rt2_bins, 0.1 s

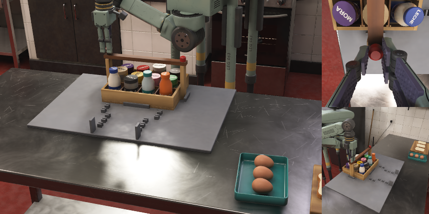R 560 -156 1070, 0 0 -100, 97 25 0, 20. Base. Camera 1924 971 1738, -74 -49 -47, -54 84 -3

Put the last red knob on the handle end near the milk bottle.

0 128 128 126 128 128 128 233 128 128 128
